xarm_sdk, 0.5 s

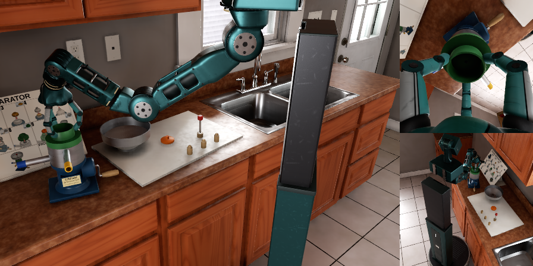R 649 134 240, 0 0 -100, -91 41 0, 66, tips 0 -42 151, 36 21 152, -35 20 151. Base. Camera -73 959 752, 26 -85 -46, -96 -29 1
arm.set_servo_cartesian([649.1, 133.8, 240.3, -180.0, 0.1, -114.3])
arm.set_gripper_position(379)
arm.move_thumb(0.0, -42.0, 151.4)
arm.move_index(36.1, 20.9, 151.5)
arm.move_middle(-34.6, 20.0, 151.5)
base.move(0.0, 0.0, 0.0)

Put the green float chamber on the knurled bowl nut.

arm.set_servo_cartesian([649.5, 133.4, 238.2, -180.1, 0.1, -114.3])
arm.set_gripper_position(408)
arm.move_thumb(0.0, -45.2, 151.6)
arm.move_index(38.6, 22.7, 151.7)
arm.move_middle(-37.2, 21.9, 151.8)
base.move(-0.1, -0.1, 0.0)
